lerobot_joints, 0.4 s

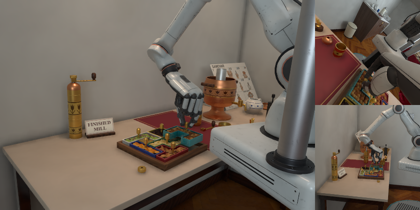R joints -22 30 108 -31 96 142, 426 120 101, -4 5 -100, -86 -51 1, 1, tips 21 51 176, 23 82 178, 9 64 89, -14 61 80, -30 57 74. Torso joints 464. Camera -392 597 407, 89 -38 -25, -38 -92 4
{"j1.pos": -22.0, "j2.pos": 30.1, "j3.pos": 107.7, "j4.pos": -31.5, "j5.pos": 95.5, "j6.pos": 142.4, "grip.pos": 1, "thumb_x.pos": 21.5, "thumb_y.pos": 50.8, "thumb_z.pos": 176.0, "index_x.pos": 23.4, "index_y.pos": 82.0, "index_z.pos": 177.7, "middle_x.pos": 9.4, "middle_y.pos": 64.4, "middle_z.pos": 89.0, "ring_x.pos": -13.9, "ring_y.pos": 61.0, "ring_z.pos": 79.7, "little_x.pos": -30.4, "little_y.pos": 57.1, "little_z.pos": 74.4, "t1.pos": 463.6}

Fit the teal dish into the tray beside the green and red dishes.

{"j1.pos": -21.9, "j2.pos": 32.2, "j3.pos": 107.7, "j4.pos": -30.5, "j5.pos": 92.8, "j6.pos": 143.6, "grip.pos": 0, "thumb_x.pos": 23.3, "thumb_y.pos": 67.6, "thumb_z.pos": 170.6, "index_x.pos": 25.7, "index_y.pos": 65.8, "index_z.pos": 171.6, "middle_x.pos": 9.3, "middle_y.pos": 64.4, "middle_z.pos": 89.0, "ring_x.pos": -14.2, "ring_y.pos": 61.4, "ring_z.pos": 78.9, "little_x.pos": -29.6, "little_y.pos": 57.0, "little_z.pos": 75.0, "t1.pos": 463.7}
